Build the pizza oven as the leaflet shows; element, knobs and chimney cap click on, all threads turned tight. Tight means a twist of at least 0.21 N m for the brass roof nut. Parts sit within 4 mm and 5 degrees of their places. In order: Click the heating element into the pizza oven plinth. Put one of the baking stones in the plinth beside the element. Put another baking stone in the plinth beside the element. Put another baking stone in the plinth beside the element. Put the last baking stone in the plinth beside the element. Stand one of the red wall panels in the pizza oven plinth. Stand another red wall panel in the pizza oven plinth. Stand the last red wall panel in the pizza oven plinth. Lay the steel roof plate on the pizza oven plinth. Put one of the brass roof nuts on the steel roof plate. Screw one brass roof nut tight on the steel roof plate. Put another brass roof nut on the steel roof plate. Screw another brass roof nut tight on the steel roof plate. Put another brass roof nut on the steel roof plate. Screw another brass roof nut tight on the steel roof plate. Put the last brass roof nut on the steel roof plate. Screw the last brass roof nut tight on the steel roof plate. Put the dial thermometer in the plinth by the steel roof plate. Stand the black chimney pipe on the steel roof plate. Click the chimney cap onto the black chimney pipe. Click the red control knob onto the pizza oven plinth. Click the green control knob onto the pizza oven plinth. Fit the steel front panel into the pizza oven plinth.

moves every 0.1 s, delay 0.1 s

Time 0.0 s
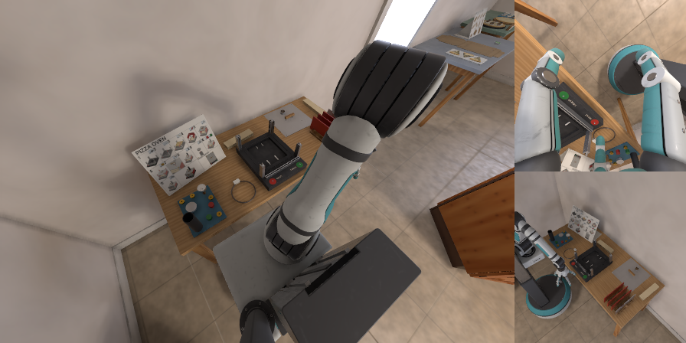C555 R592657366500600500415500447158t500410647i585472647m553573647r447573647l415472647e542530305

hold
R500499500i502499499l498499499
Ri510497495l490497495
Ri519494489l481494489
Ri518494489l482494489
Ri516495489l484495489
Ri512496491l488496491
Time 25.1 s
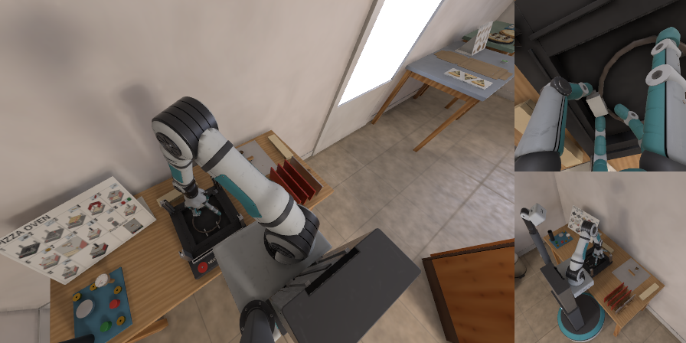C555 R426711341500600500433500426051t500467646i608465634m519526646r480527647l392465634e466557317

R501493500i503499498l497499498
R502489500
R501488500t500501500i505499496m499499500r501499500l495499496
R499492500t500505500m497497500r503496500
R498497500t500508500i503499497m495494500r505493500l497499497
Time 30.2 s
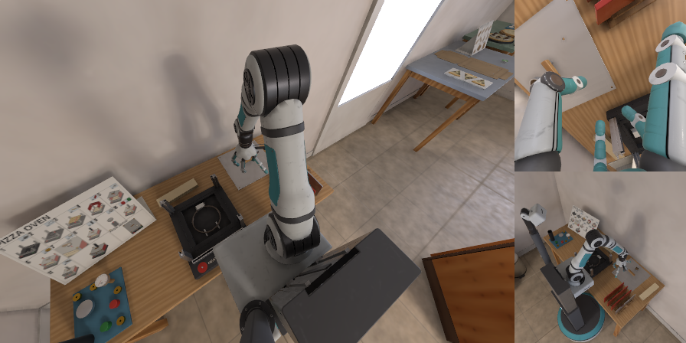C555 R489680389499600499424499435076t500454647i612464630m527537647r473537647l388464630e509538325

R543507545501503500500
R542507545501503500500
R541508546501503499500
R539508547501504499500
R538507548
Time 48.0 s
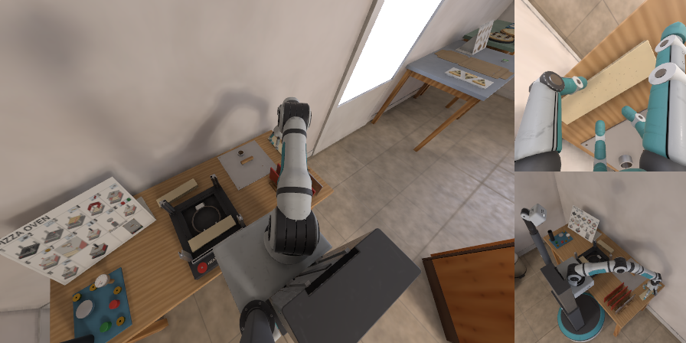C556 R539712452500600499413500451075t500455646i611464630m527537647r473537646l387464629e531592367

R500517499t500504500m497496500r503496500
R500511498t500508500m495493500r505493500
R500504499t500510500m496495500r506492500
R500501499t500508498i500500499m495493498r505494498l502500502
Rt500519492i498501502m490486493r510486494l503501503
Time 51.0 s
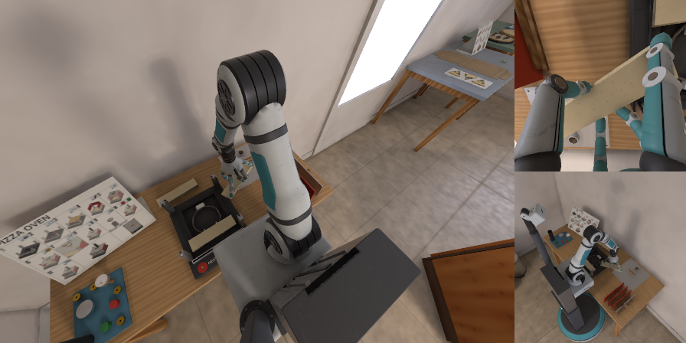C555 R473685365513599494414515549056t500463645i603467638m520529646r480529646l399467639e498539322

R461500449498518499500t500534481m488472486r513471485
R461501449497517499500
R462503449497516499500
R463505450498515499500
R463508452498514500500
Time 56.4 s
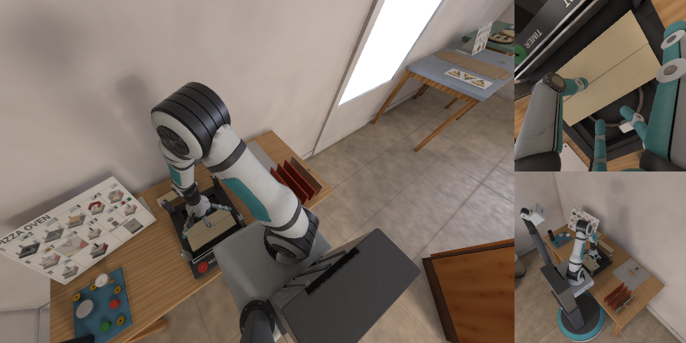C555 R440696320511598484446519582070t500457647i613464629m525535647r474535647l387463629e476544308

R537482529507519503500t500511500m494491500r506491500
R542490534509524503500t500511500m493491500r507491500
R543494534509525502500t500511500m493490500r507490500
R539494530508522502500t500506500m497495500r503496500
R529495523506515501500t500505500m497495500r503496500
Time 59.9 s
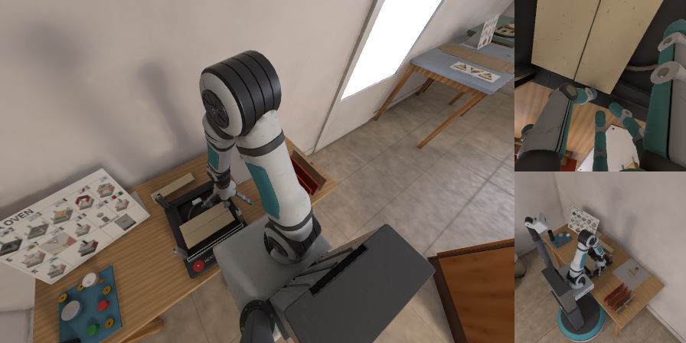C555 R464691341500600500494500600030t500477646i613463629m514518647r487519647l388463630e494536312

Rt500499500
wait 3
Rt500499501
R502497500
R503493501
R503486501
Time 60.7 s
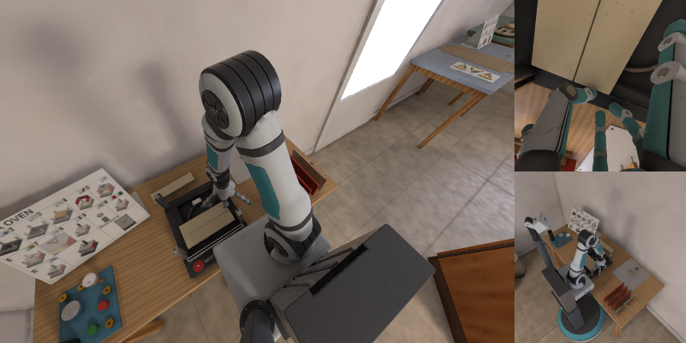C555 R464691341500600500494500600030t500477647i613463629m514518647r487519647l388463630e494536311

R503482500
R502487499
hold
hold
hold
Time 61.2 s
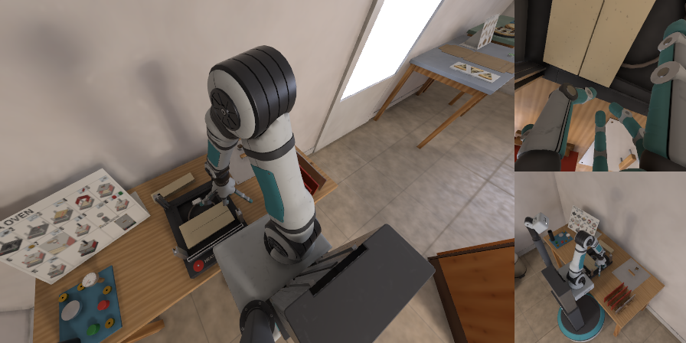C555 R464685341500600500494500600030t500476647i613463629m514518647r487519647l388463630e499533308

hold
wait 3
R501493500
R500486501t500499500m501501500r499501500
R494476503t500496500m503504500r497504500
R485468506t500492500m505507500r495507500
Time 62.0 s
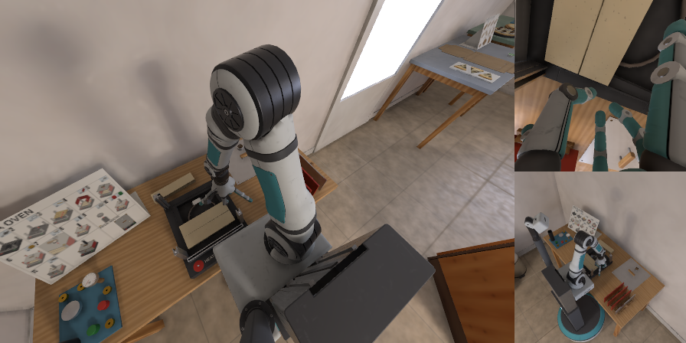C555 R464683342500600500494500600031t500476647i613463629m514519647r487519647l388463630e501532306

R472466510t500490500m506509500r494509500
R460468514t500489499m507510500r493509500
R454469517t500489499m507510500r493510500
R453471517t500489500m507510500r493510500
R453480517t500491500r494508500
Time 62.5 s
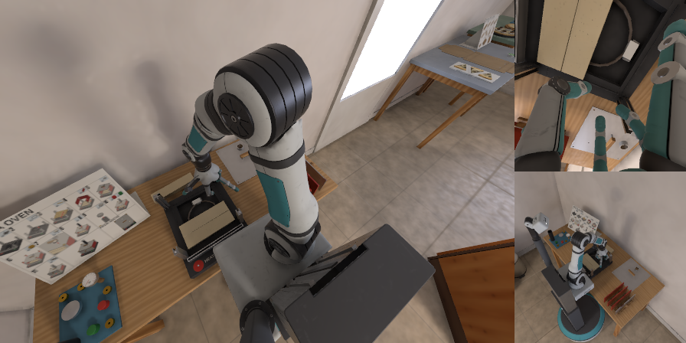C555 R450667347500600500494500600055t500464647i613463629m521528647r480528647l388463630e502530302

R452492517500497501500t500495500
R449501518500490501500m502502500
R447506519500482500500m501501500
R446509520500476500500
R447510519500473501500
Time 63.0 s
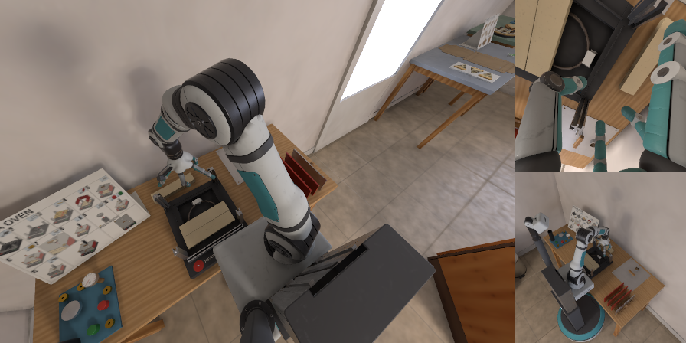C555 R420662358500600500480500598076t500454646i613463629m527537647r473537647l388463630e486539310

R453515516500476501500
R460522514500481501500
R467531512500486501500
R472534510501489501500
R483530506501493501500
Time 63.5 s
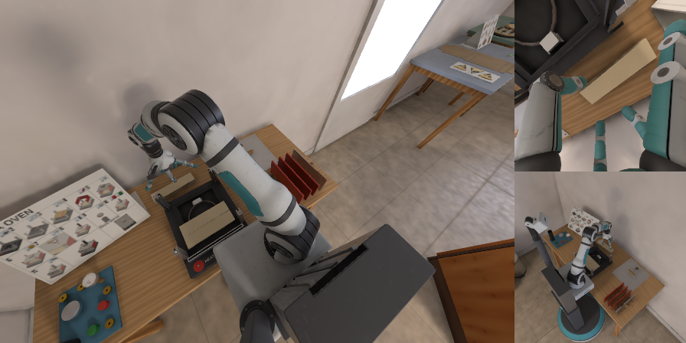C555 R397671366501600499445501584076t500454646i613463629m527537647r473538647l388463630e468557319

R493522503
R499512501
hold
R502499500500500501500
hold
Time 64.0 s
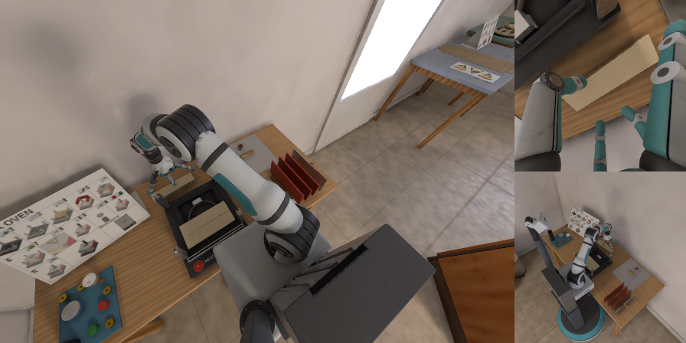C555 R390684368500600500438500579076t500454646i613463629m527537647r473538647l388463630e462565322

hold
R501499499
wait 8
R500494498
R497491496
R493497493
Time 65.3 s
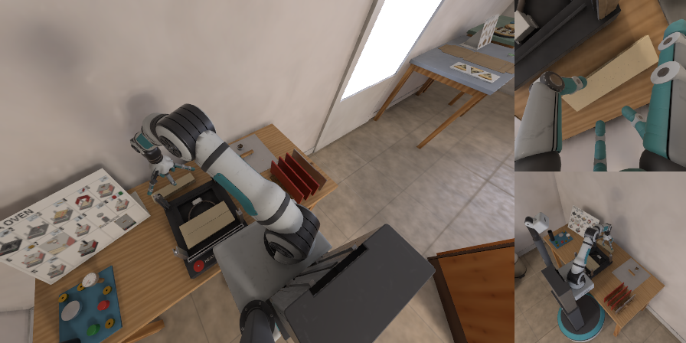C555 R390683368500600500438500579076t500454646i613463629m527537647r473538647l388463630e463564322

R491509493
R494523495
R498533498
R501534499
R502528499t500501500m499498500r501499500
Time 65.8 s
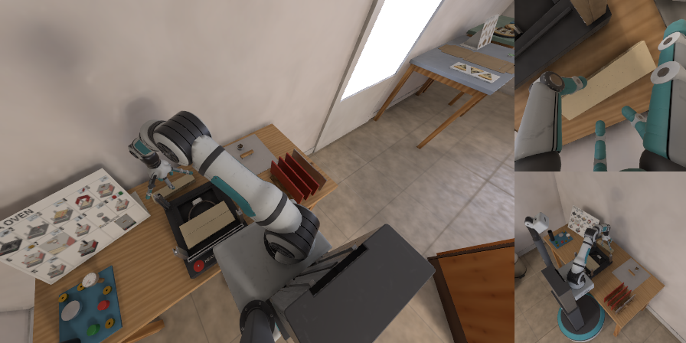C555 R386691366500600500438500579076t500454646i613463629m527537647r473538647l388463630e459570322

R502519500t500505500m497496500r503496500
R501512500t500508500m495493500r505493500
R501506500t500510500m497496500r506491500
Rt500505500m497496500r503496500
Rt500499500m499499500
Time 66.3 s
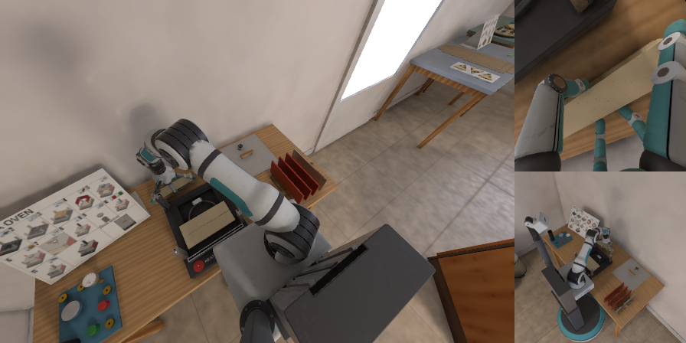C555 R386701366500600500438500579063t500461647i613463629m523532647r477532647l388463630e456576324

Rt500513495i498501502m492489496r507490496l501501501
Rt500527488i496502504m485479490r514480490l504501503
Rt500536480i493502506m481472484r519473484l507502506
Ri493502506m482473484l506502505
Rt500534481i494502505m483473485r517473485l506502505
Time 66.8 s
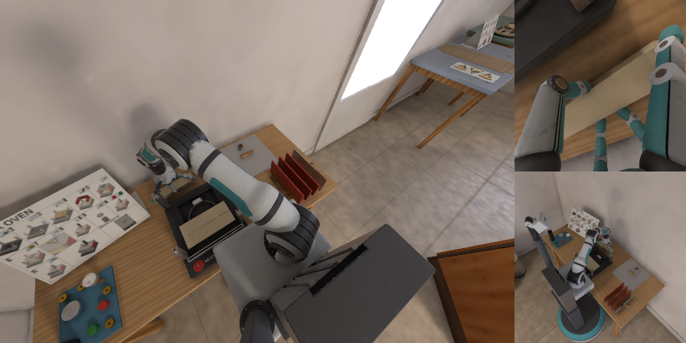C555 R386701366500600500438500579057t500464646i608465633m520530646r480530646l392465634e456576324

Rt500533482i494502505m484473485r515473485l506502505
Ri494502505r515473486l506502504
Rl506502504
hold
Rt500532483m485473486r514473486l506502504
R501495500
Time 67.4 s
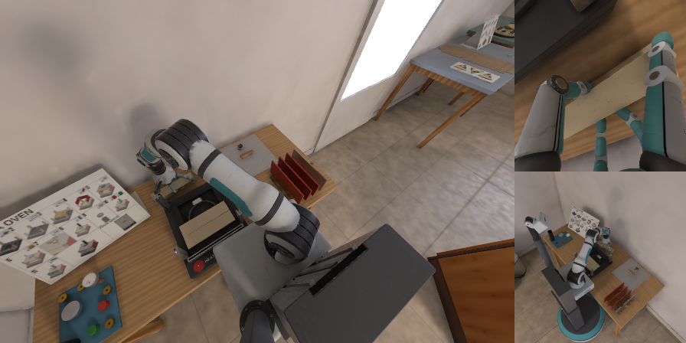C555 R386701366500600500438500579057t500464646i604466637m520530646r480530646l397466637e456576324

R501489500
R501478500
R501464500m486473486l506503504
R503452498
R506444496
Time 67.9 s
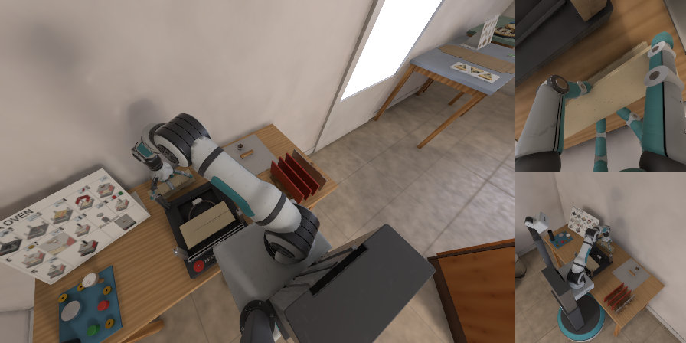C555 R387691365500600500438500579057t500464646i604466637m520530646r480530646l398466638e458571322

R508441494500500499500r513473486l506503504
R510443493
R515450489498501499500
R522459485497502498500
R532471478497502497500m487472486r512472486
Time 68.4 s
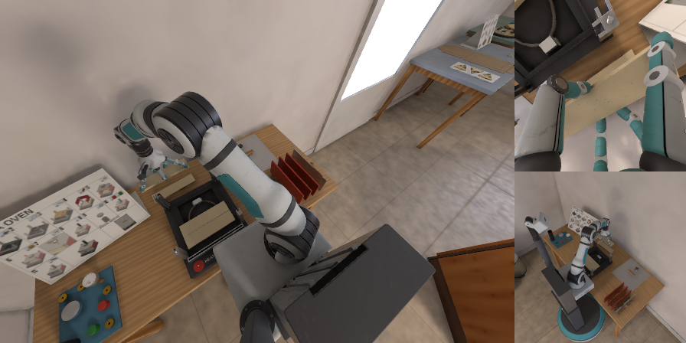C555 R392663361501600498439502579057t500464646i604466637m520530646r480530646l398466638e468554316

R540484471496502496500
R546492467494502496500
R548495465493503495500
R547500467494503495500
R543508469495502496500
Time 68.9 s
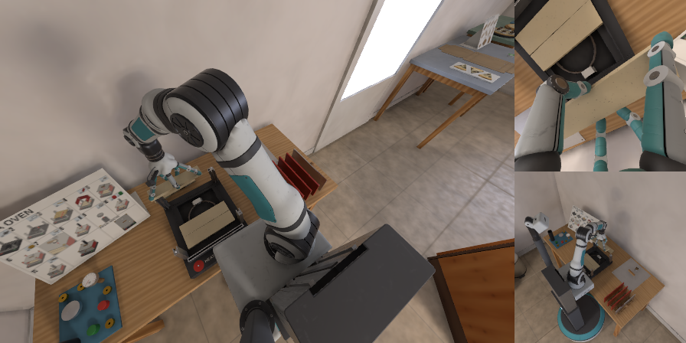C555 R414656345507599489443513581057t500464646i603466637m521530646r480530646l398466638e482540308

R536518474495502497500
R529528479496502498500
R521537486498501498500m487472486r511471486l506503504
R513543492
R506539496
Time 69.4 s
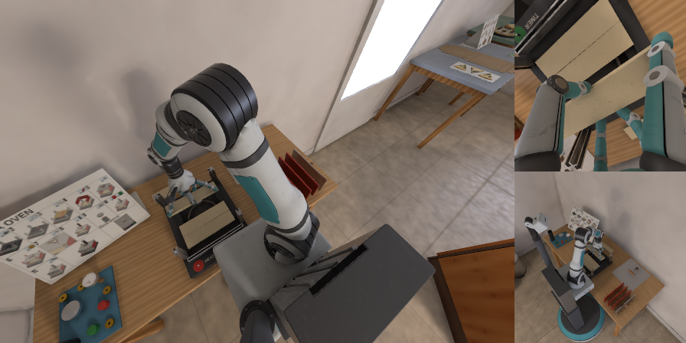C555 R429671333511598483446520582057t500464646i603466637m521530646r480530646l398466638e486538306

R504529498
R503517498
R502506499
R501500500m488472486r510471486
hold
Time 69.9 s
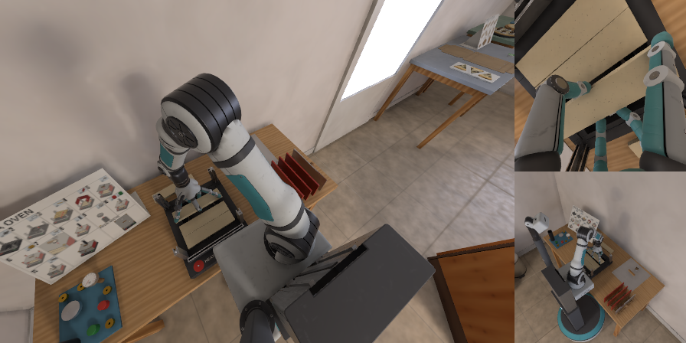C555 R430683332512598483446520582057t500464646i603466637m521530646r480530646l398466638e479543310

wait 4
R502502499499500500500
R502507499499500501500
R501513500m489472486
R501516500
R501513500
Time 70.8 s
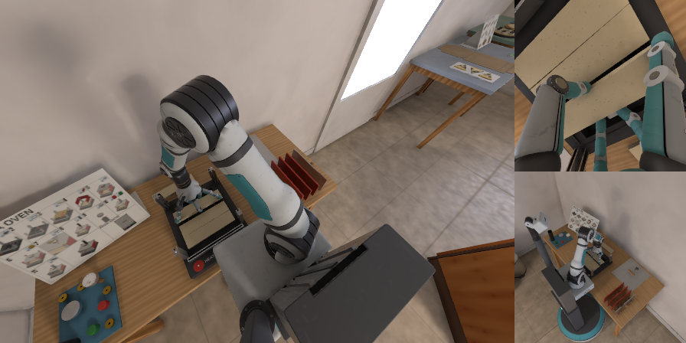C555 R430687332511598482446521582057t500464646i603466637m521530646r480530646l399466638e477545311

R501508500
R502503500
R502500499m490472486r509471487
hold
hold
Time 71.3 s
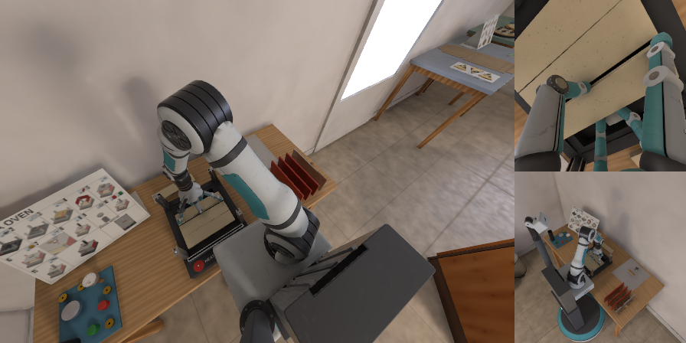C555 R430692332511598483446520582057t500463646i603466638m521529646r480530646l398466638e475547313

R501499500
hold
R501500500t500526488i498501501m492478491r510480491l504502503
Rt500509497i499500501m497492498r502492498l502501501
R501499500t500500499i500501500m500501500r499500500l500501500
Rt500500499i499501501m500501500r499501500l500501500
Rt500501500m500501500l500501500
Rt500501500i500499500m501501500r499501500
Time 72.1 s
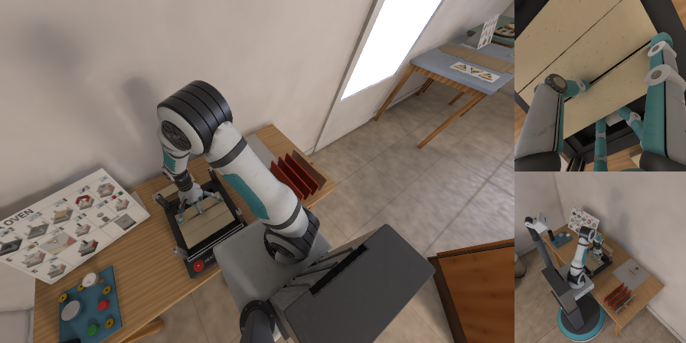C555 R430692332511598483446520582060t500460646i602466638m522530646r479530646l398466638e474547313

Rt500498500i501499500m502502500r498502500
Rt500496500i505498496m503504500r496504500l495498496
Ri506499495m503504500l492498494
R501498500i505499496l492498494
R502493500t500499500i504499497l494499495
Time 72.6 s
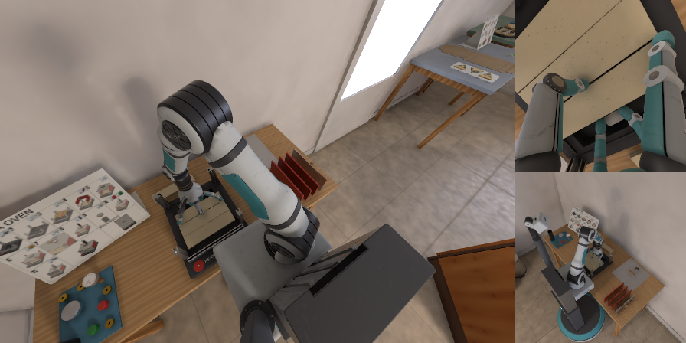C555 R430692332511598483446521582067t500458646i605465636m524533646r476534646l395465635e474547313

R502486500i504499497l496499496
R502475500i504499497l497499497
R504466501t500501500i505499495m500499500
R514465505501500501500t500505500i504499496m498496500r502497500
R526470510503500502500t500508500m495493500r504494500
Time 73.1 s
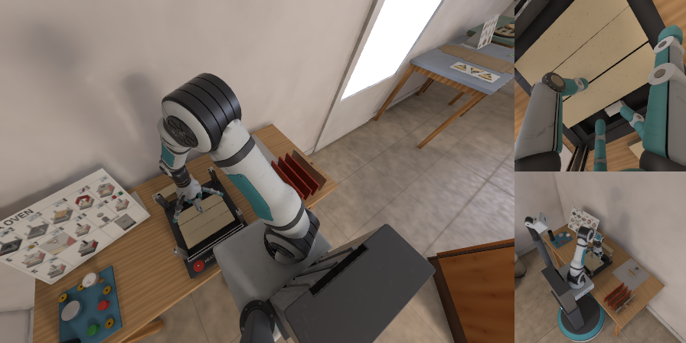C555 R431682333511598483446520581070t500457646i610464632m525535646r475535646l388464629e480542309

R539483516505500503500t500510500m494491500r506491500
R547495519507500504500t500511500m493491500r506491500
R550502521508501505500t500511500m493491500r506491500
R549505520508501505500t500507500m494492500r506492500
R542514517506500503500t500508497i498500502m495494498r505494498l501500501
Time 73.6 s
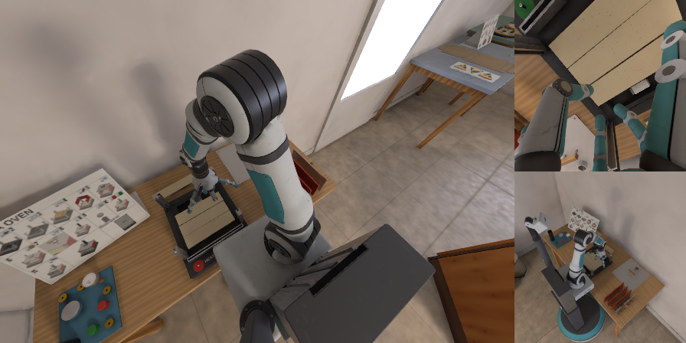C555 R451675341504600492445508583044t500471646i613463629m518524646r482525646l388463629e497533305

R533522513505500502500t500500501i500499500m500499500r500501500l499500500
R519524508t500501501i501500500m499499501r501500501
R508519503t500503499i500501500m498497499r502497499l500500501
R503512500t500518490i497501503m490486492r510486492l504501503
Rt500501500i500500499m500499500r500499500l501500500
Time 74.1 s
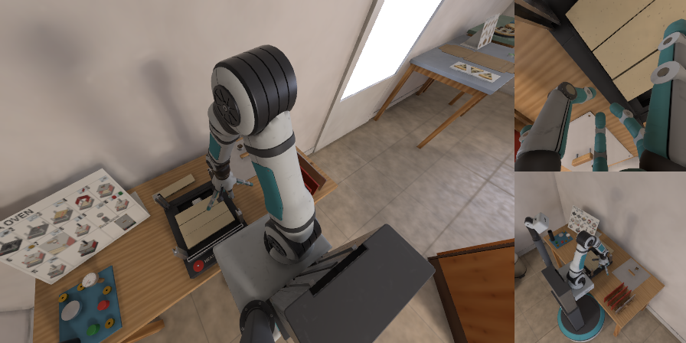C555 R465685347500600499445501584032t500477646i613463629m514519647r485521646l387463629e499534310

Rt500501500i502499498m499499500r501499500l500501500
R501499500t500505498i499500500m496495497r503495498l503501503
Rt500495502i504499496m503504502r498503502l498499499
Rt500493504i504499496r497504503
R501500500i506498494
